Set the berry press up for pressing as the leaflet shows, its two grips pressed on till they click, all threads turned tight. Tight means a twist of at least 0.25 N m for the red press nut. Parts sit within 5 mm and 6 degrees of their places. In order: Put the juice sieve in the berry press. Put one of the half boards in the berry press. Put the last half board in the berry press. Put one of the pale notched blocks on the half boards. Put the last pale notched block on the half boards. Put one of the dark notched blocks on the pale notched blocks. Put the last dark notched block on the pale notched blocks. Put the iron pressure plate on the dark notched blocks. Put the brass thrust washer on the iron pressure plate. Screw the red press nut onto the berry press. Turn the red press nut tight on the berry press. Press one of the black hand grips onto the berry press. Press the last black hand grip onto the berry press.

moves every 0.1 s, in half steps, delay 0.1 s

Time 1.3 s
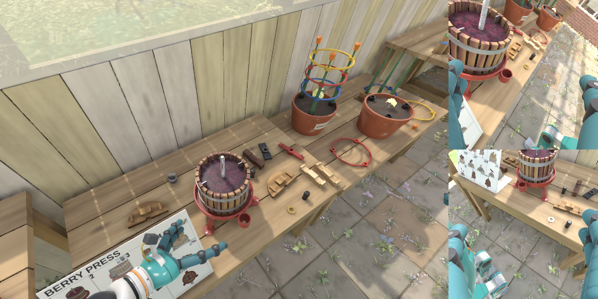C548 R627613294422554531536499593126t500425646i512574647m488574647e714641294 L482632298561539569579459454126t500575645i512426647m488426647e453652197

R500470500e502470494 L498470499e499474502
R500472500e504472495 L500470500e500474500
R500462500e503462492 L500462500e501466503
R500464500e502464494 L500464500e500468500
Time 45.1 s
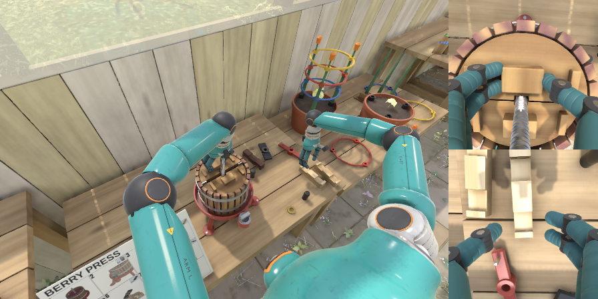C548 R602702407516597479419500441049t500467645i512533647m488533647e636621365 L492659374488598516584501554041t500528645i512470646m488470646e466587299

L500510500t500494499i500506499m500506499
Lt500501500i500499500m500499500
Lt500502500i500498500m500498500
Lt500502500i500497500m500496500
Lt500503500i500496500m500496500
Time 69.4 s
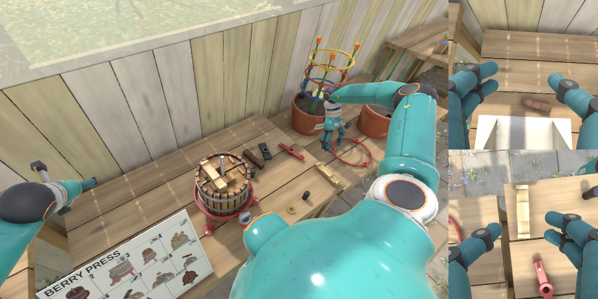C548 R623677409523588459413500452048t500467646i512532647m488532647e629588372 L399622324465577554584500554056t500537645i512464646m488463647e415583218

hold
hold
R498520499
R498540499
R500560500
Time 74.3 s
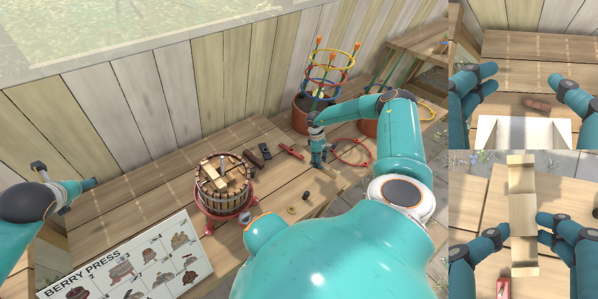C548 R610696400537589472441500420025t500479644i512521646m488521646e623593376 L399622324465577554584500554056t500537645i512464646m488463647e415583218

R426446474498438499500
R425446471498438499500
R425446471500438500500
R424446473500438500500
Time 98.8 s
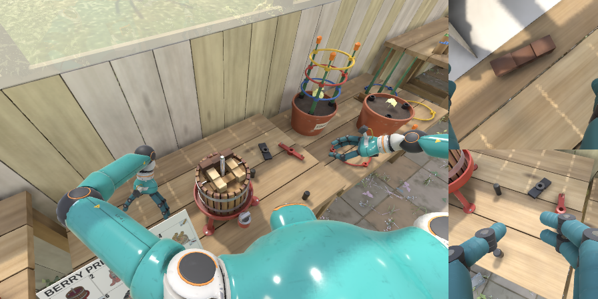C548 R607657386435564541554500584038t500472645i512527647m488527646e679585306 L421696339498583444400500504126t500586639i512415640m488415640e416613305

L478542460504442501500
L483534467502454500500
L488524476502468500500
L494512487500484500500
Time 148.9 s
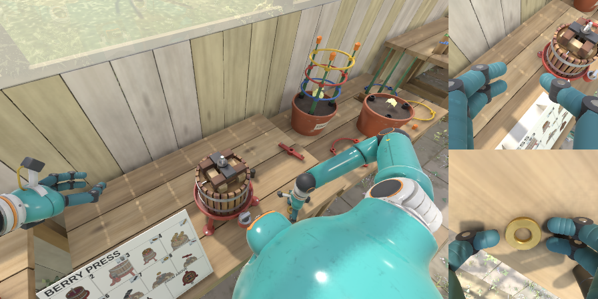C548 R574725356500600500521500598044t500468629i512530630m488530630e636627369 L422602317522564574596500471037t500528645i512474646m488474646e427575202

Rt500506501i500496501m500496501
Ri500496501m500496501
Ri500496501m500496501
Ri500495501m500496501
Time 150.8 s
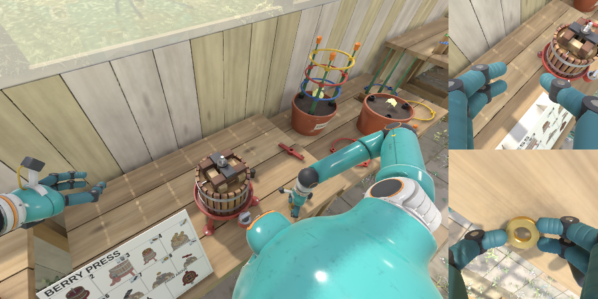C548 R574717356500600500521500598029t500475629i512521631m488522630e637622370 L422602317522564574596500471037t500528645i512474646m488474646e427575202

R489478502e489486509
R476454503
R465430505
R459416506
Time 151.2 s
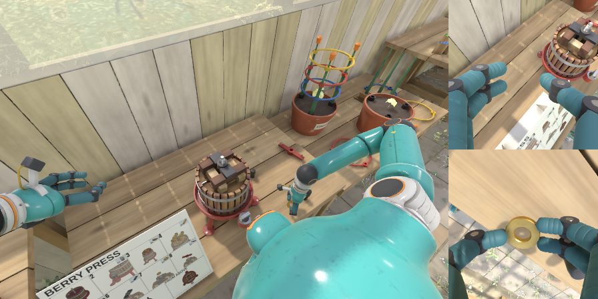C548 R570708357500600500521500598029t500475629i512521631m488522630e635617372 L422602317522564574596500471037t500528645i512474646m488474646e427575202

R455408506
R453408505
R452406506
R452406506498500499500
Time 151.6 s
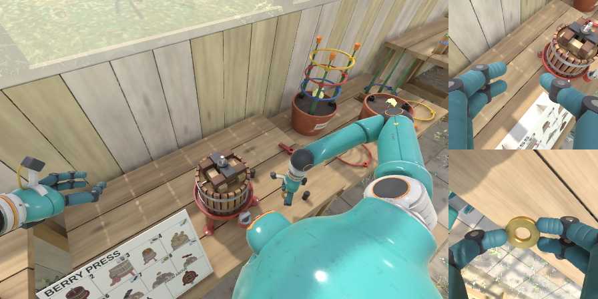C548 R560688358500600501521500598029t500475629i512521631m488522630e630610376 L422602317522564574596500471037t500528645i512474646m488474646e427575202

R453406505
R453408505e459460518
R452408506
R449408507
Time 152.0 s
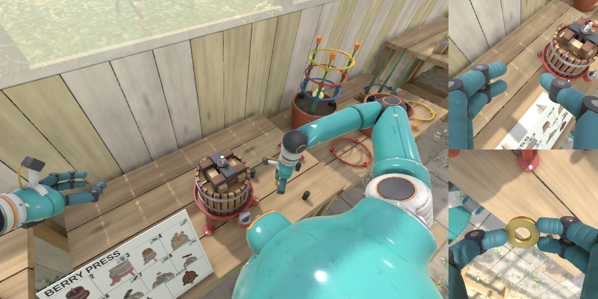C548 R550668360500600500521500598029t500475629i512521631m488522630e621602380 L422602317522564574596501471037t500528645i512474646m488474646e427575202

R444412508
R438416509
R431422509
R426428510
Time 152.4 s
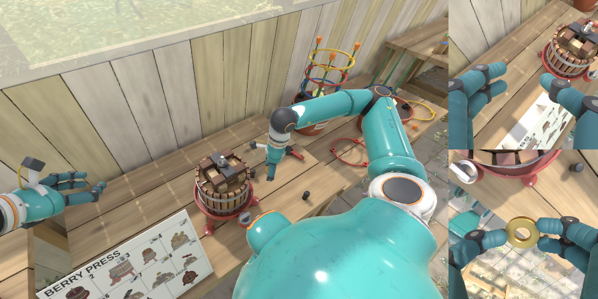C548 R537650362500600500521500598029t500475629i512521631m488522630e608596383 L422602317522564574596500471037t500528645i512474646m488474646e427575202

R420436511
R414444512499500502500
R409454513
R406464514e411480493
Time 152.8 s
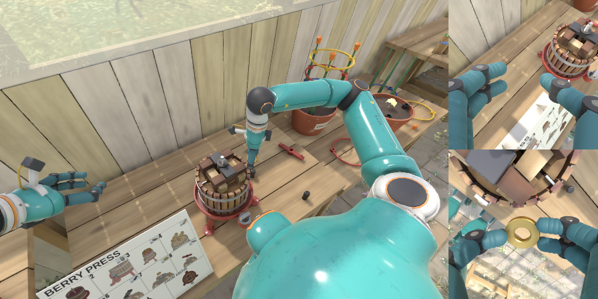C548 R518638365500600500521500598029t500475629i512521631m488522630e589592384 L422602317522564574596500471037t500528645i512474646m488474646e427575202

R409478513e416482489
R420488511
R441506508
R464518507
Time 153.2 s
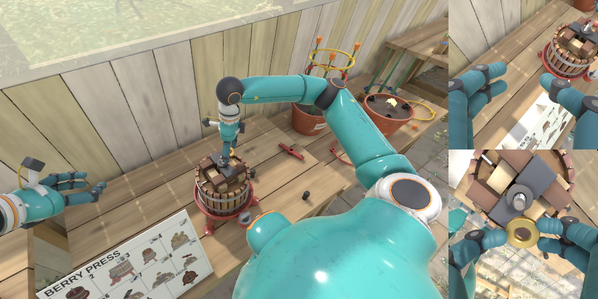C548 R501635367500600500521500598029t500475629i512521631m488522630e573590382 L422602317522564574596500471037t500528645i512474646m488474646e427575202

R483516503
hold
hold
hold
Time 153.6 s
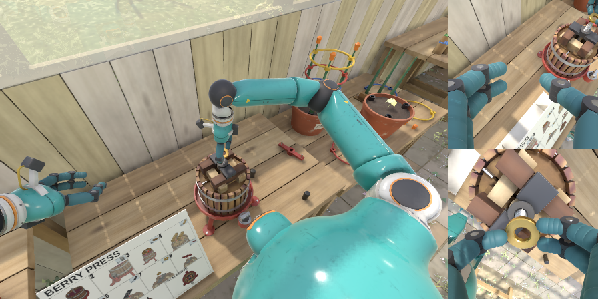C548 R499637368500600500521500598029t500475629i512521631m488522630e571591382 L422602317522564574596500471037t500528645i512474646m488474646e427575202

R497508498
R493514496
R495514497
R498508499
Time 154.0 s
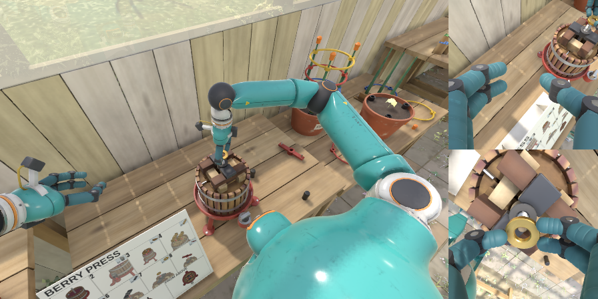C548 R498639367500600500521500598029t500475629i512521631m488522630e571592382 L422602317522564574596500471037t500528645i512474646m488474646e427575202

R500508500
R502510501
R502514501
R500518500
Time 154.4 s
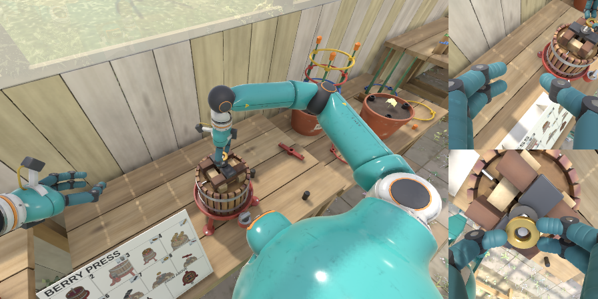C548 R498641367500600500521500598029t500475629i512521631m488522630e571593382 L422602317522564574596500471037t500528645i512474646m488474646e427575202

R500522500
R500522500
R500522500
R500520500
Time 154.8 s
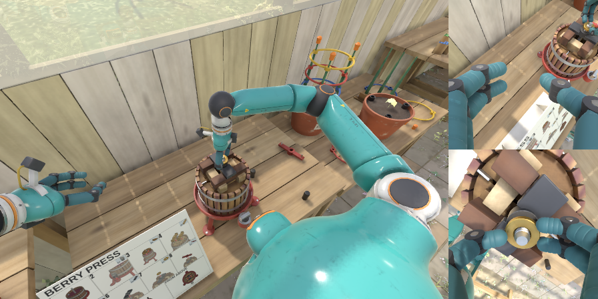C548 R498646367500600500521500598029t500475629i512521631m488522630e571596382 L422602317522564574596500471037t500528645i512474646m488474646e427575202

R500512500
R500504500
hold
hold
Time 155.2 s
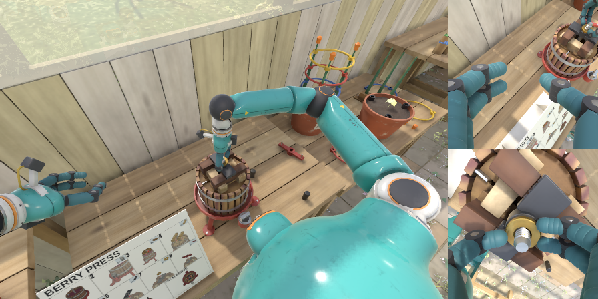C548 R498647367500600500521500598029t500475629i512521631m488522631e571596382 L422602317522564574596500471037t500528645i512474646m488474646e427575202

Rt500502500i500498499m500498499
Rt500500501i500499500m500499500
Rt500498500i500502500m500502500
Rt500497500i500503500m500503500
Rt500495500i500505500m500505500
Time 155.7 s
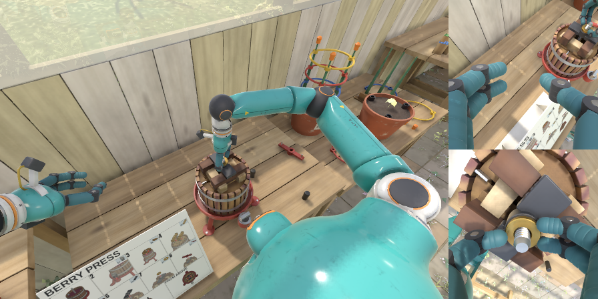C548 R498648367500600500521500598031t500474629i512522631m488523631e571597382 L422602317522564574596500471037t500528645i512474646m488474646e427576202

Rt500494500i500508500m500506500
Rt500496500m500505500
hold
hold
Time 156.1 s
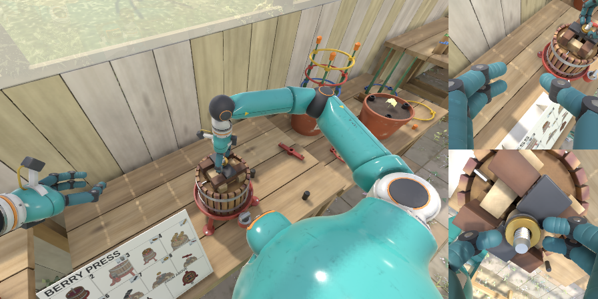C548 R498648367500600500521500598044t500468629i512530631m488529631e571597382 L422602317522564574596500471037t500528645i512474646m488474646e427575202

hold
Rt500501501
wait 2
R500478500
R500456500
R500448500
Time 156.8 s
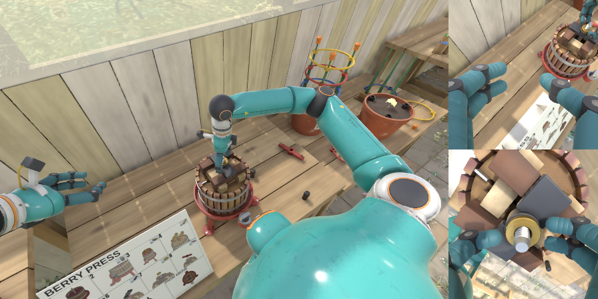C548 R498645367500600500521500598044t500469630i512530631m488530631e571594382 L422602317522564574596500471037t500528645i512474646m488474646e427575202

R500458500
R500476500
R500492500
hold
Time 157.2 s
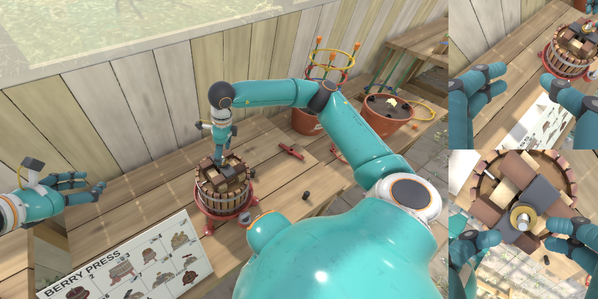C548 R498637367500600500521500598044t500469630i512530631m488530631e571591382 L422602317522564574596500471037t500528645i512474646m488474646e427575202

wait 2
Rt500495505i500505505m500505505
Rt500483513i500518513m500519513
Rt500467516i500533515m500534516
Rt500466511i500536510m500537510
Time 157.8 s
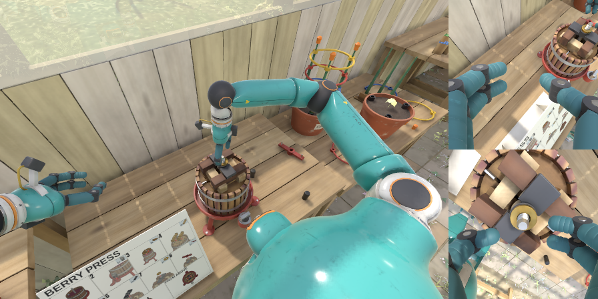C548 R498637367500600500521500598066t500459639i512542641m488542640e571591382 L422602317522564574596500471037t500528645i512474646m488474646e427575202

Rt500473503
Rt500486499i500512500
hold
Rm500501500
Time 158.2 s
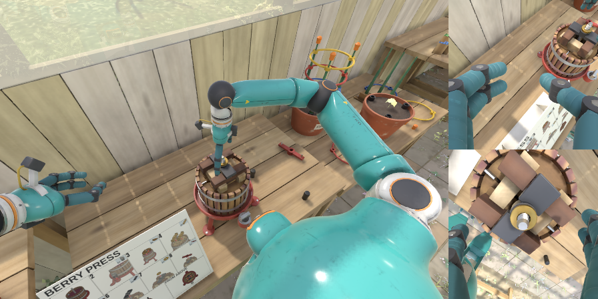C548 R498637367500600500521500598126t500425646i512574647m488574647e570591382 L422602317522564574596500471037t500528645i512474646m488474646e427575202

R503500502t500504500i500495500m500496500
R525504510500504500500t500512500i500487500m500488500
R553510519500508500500
R579514529500510500500t500510499i500490499m500490499
R595516535500512500500t500507499i500490499m500489499
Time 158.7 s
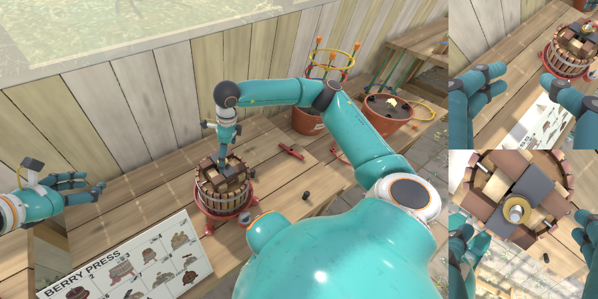C548 R506639370500600500525500597109t500436646i512562647m488562647e581592384 L422602317523564574596500470037t500528645i512474646m488474646e427575202

R602516538500512500500t500506500i500490500m500489500
R604518539498512499500t500505500i500489500m500488500
R603520541498512499500t500506500i500488500m500487500
R600522541501512498500t500508500i500489500m500488500
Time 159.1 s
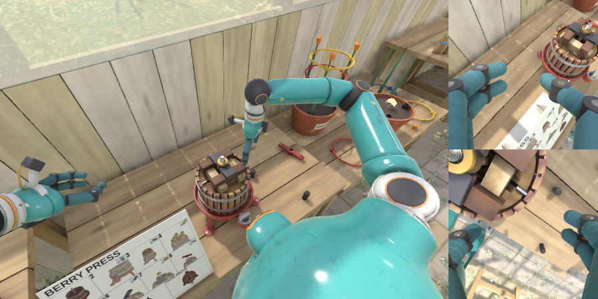C548 R528642378499600500534500594088t500444646i512550647m488549647e605594384 L422602317523564574596500470037t500528645i512474646m488474646e427575202

R598528545501514498500t500508500i500488500m500488500e599494475
R594534550500514500500t500509500i500495500m500495500e591492470
R589542553500514500500t500509500i500495500m500495500
R583548556501514498500t500509500i500496500
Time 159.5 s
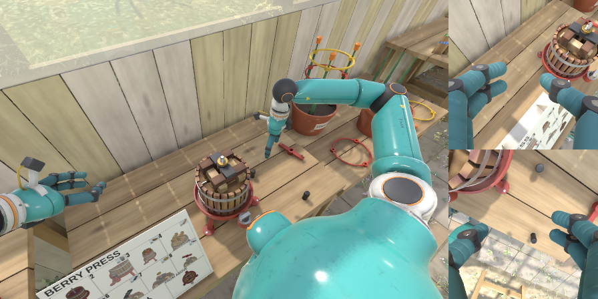C548 R549649387499600500543500590067t500453646i512539647m488538647e625593377 L422602317522564574596500470037t500528645i512474646m488474646e427575202

R574556562501514498500t500509500
R567562565500514500500t500501500i500496500m500496500
R559568566500512500500t500502500i500499500m500499500
R553570568501512498500t500503500i500498500m500498500
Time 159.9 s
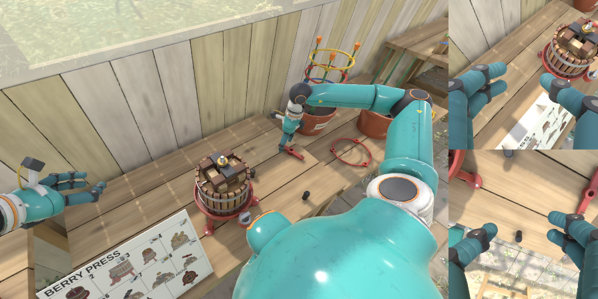C548 R565661400500600500552500585056t500461646i512535647m488534647e634596373 L422602317522564574596500471037t500528645i512474646m488474646e427575202

R549574570501514498500t500507499i500496499m500497499
R547576570500514500500t500502500i500501500m500501500
R545576569500512500500
R545576569502512501500i500502500
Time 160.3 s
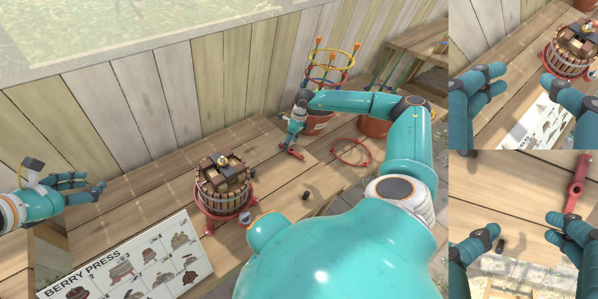C548 R575677415500600499560501580051t500465645i512533647m488533646e634602374 L422602317522564574596500471037t500528645i512474646m488474646e427575202

R543576568503512499500i500501500
R543576568503514499500e474538514
R543574568502514501500
R541568564502512501500
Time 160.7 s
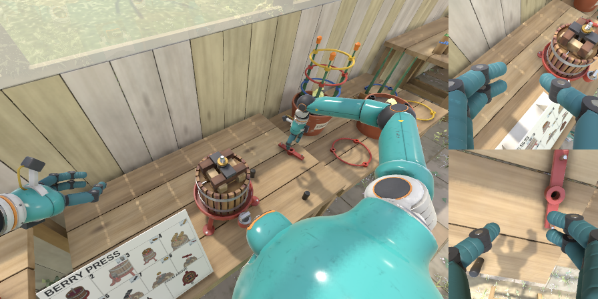C548 R585694430500600500567500574053t500464646i512535647m488535647e628611376 L422602317522564574596500471037t500528645i512474646m488474646e427575202

R534558550501508498500
R524540536501506498500
R512520518
hold
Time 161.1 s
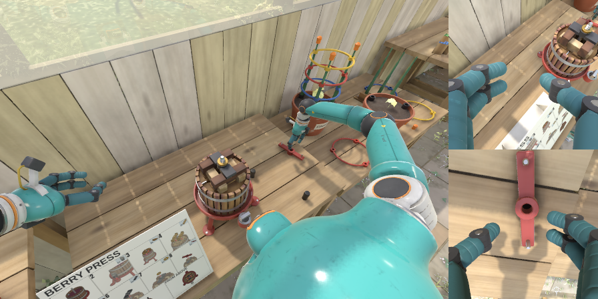C548 R591705440500600499572500570053t500464646i512535647m488535647e622619378 L422602317522564574596500471037t500528645i512474646m488474646e427575202

hold
hold
R496522502
R495542504
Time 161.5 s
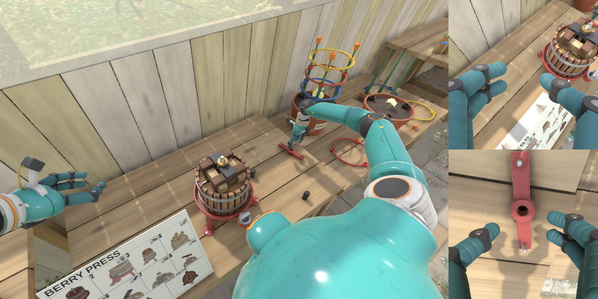C548 R591705440500600500572500570053t500464646i512535647m488535647e621620378 L422602317522564574596500471037t500528645i512474646m488474646e427575202

R494550501
R499544502t500503500i500497500m500497500
R500540500t500507498i500495499m500495499
R500536500t500502500i500498500m500498500
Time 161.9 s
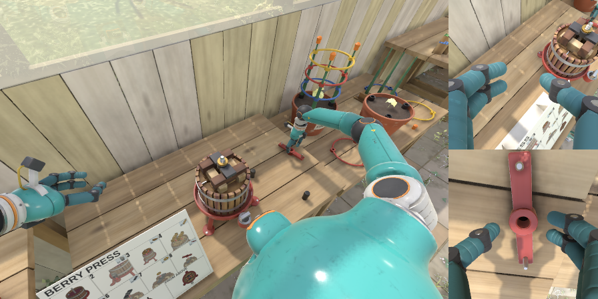C548 R591715440500600500571500570051t500465646i512534647m488534647e617626378 L422602317522564574596500471037t500528645i512474646m488474646e427575202

R498522499t500509498i500493499m500493499
Rt500498501i500501501m500501501
Ri500501500
Rt500502501i500497501m500497501
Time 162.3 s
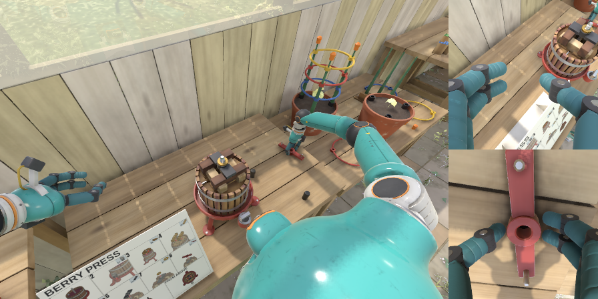C548 R590719440500600500571500570043t500470645i512530646m488530646e616628378 L422602317522564574596500471037t500528645i512474646m488474646e427575202

Rt500511500i500488500m500488500
Rt500507499i500495499m500494499
Rt500502500i500497500m500497500
R502500501t500505499i500496499m500496499
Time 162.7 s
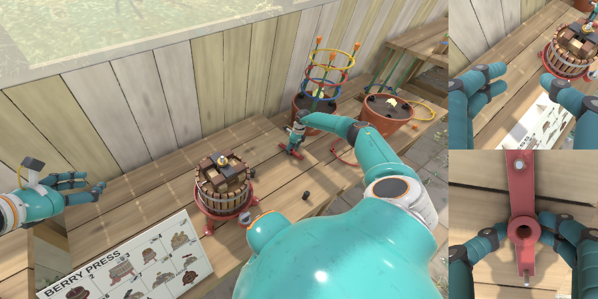C548 R590719440500600500571500570033t500474646i512524647m488525647e616628378 L422602317522564574596500471037t500528645i512474646m488474646e427575202

Rt500515495i500488497m500487497
Rt500525491i500481494m500481494
Rt500527488i500479492m500479492
R500496500t500527488i500480493
R500484500m500479492
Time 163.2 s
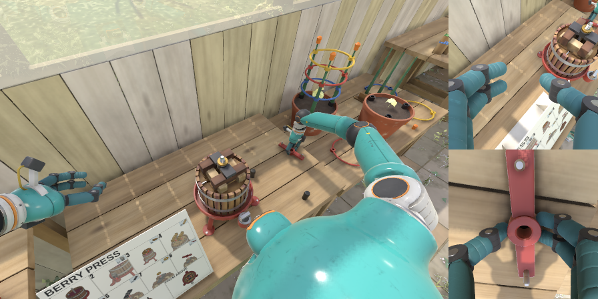C548 R590719440500600500571500570029t500476645i512522646m488523646e616628378 L422602317522564574596500471037t500528645i512474646m488474646e427575202

R500466500t500524490i500482494m500481493
R499454502t500526489i500480493m500479492
R499452502
R500468500
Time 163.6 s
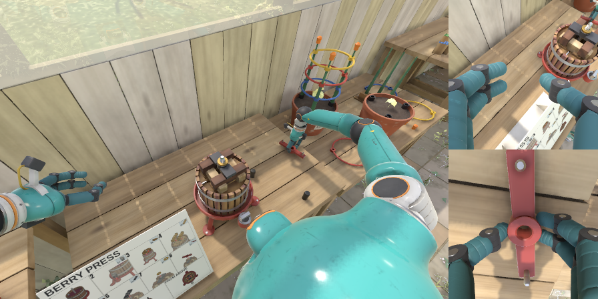C548 R591713440500600500572500570029t500477645i512522646m488523647e619623378 L422602317522564574596501471037t500528645i512474646m488474646e427575202

hold
hold
hold
R487476491500504500500
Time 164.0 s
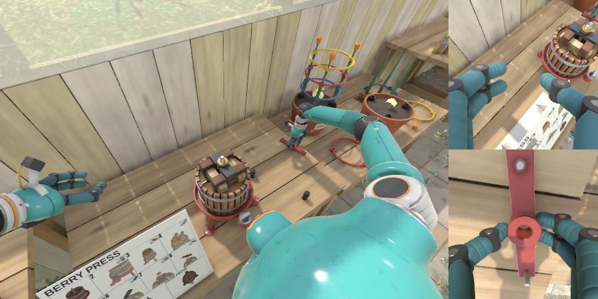C548 R591710440500600500572500570028t500477645i512522646m488523647e620622378 L422602317522564574596500471037t500528645i512474646m488474646e427575202

R475454480500510500500
R463430473500514500500
R456418465500518500500
R451410462500520500500
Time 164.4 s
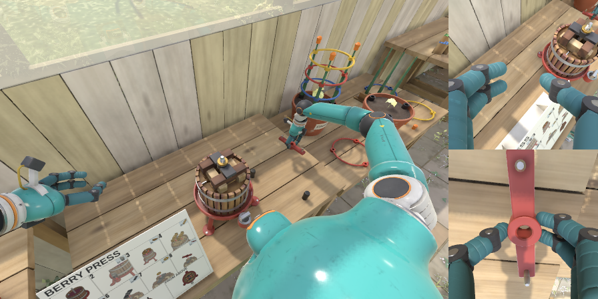C548 R585700436500600500577500564028t500477645i512522646m488523647e624614378 L422602317522564574596500471037t500528645i512474646m488474646e427575202

R450410459499522502500
R447414457497522501500
R444418455497520501500
R439420454498520499500
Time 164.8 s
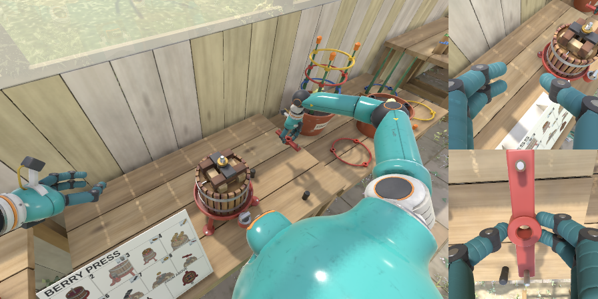C548 R574682427500600500586500551028t500477645i512522646m488523647e626605377 L422602317522564574596500471037t500528645i512474646m488474646e427575202

R439424451500522500500
R435430446499522502500
R433434445497522501500
R429438445497522501500e468478512
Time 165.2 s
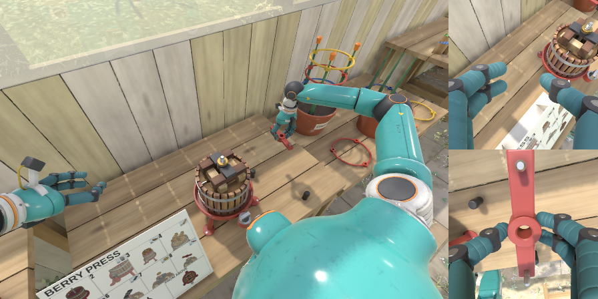C548 R560666416500600500593500536028t500477645i512522646m488523647e623600379 L422602317522564574596500471037t500528645i512474646m488474646e427575202

R428442442498520499500e462478513
R426446438498520499500e457484514
R423448438499522502500e452486513
R425452439499522502500e445486513
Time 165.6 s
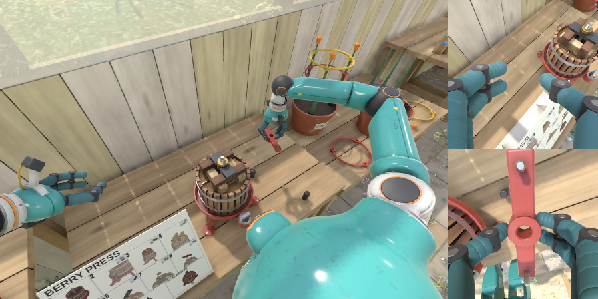C548 R545655404500600500598500521028t500477645i512522646m488523647e614596382 L422602317522564574596500471037t500528645i512474646m488474646e427575202

R425452439498520499500e439486512
R425452437498520499500e434486511
R423450438499520502500e431482509
R426454438497522501500e429480505
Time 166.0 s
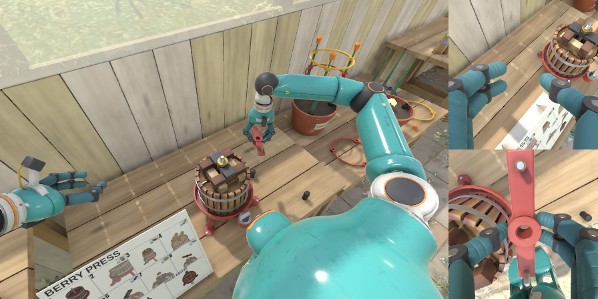C548 R528645391500600500600500506028t500477645i512522646m488523647e600593384 L422602317522564574596500471037t500528645i512474646m488474646e427576202

R425450439498522499500
R425450439500520500500
R428456439500520500500
R431460441497520501500
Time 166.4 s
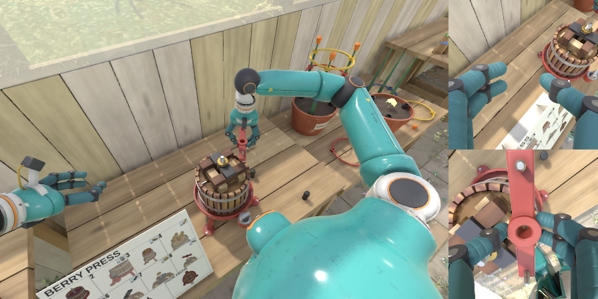C548 R512635378500600500600500490028t500477645i512522646m488523647e583588383 L422602317522564574596500471037t500528645i512474646m488474646e427575202

R438468448497518501500
R454490461500512500500
R469508474500508500500
R485508487
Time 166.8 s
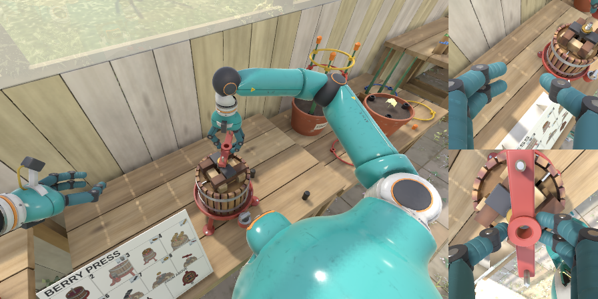C548 R500631368501600499598499479028t500477645i512522646m488523647e572586381 L422602317522564574596500471037t500528645i512474646m488474646e427575202

R495500497
hold
hold
R498504499503500499500
